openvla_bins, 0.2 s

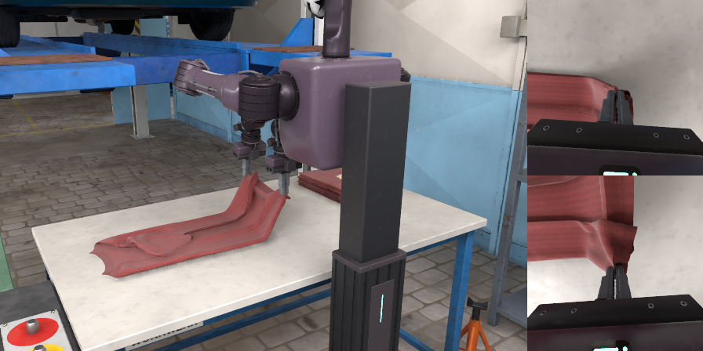R 66 49 1594, 1 95 30, 85 -16 50, 2. L -61 -11 1784, -12 86 50, 86 -16 49, 3. Base. Camera 681, 0 -95 -30

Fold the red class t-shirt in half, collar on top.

117 114 117 128 128 128 0 116 115 117 128 128 128 2 128 128 128
